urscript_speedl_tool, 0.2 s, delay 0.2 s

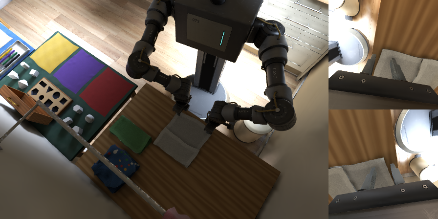R 14 1127 440, -3 100 -4, 61 5 79, 40. L 181 1126 322, -3 100 -4, -61 -5 -79, 40. Base. Camera 1949, -7 93 37, 100 8 0

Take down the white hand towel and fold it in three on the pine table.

speedl(in_tool([0.006, -0.008, 0.087, 0.00, 0.00, 0.00]), a=5) # right
rq_move(162) # right
speedl(in_tool([0.001, 0.002, 0.088, 0.00, 0.00, 0.00]), a=5) # left
rq_move(162) # left
set_base([0.000, 0.000, 0.00])
